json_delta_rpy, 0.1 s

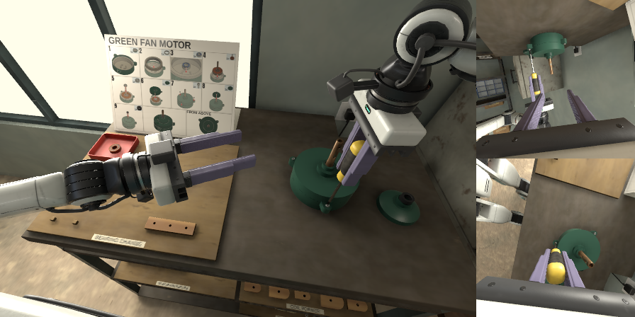R 459 -138 181, 0 0 -100, 98 18 0, 29. L 438 72 224, 54 -84 -6, 84 54 0, 60. Base. Head 12 49. Camera 146 16 534, 64 14 -75, 21 -98 0

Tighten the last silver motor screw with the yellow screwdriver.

{"right": {"position": {"x": 0.1, "y": 0.2, "z": -0.5}, "rotation": {"roll": 0.0, "pitch": 0.0, "yaw": 13.2}, "grip": 0.00}}
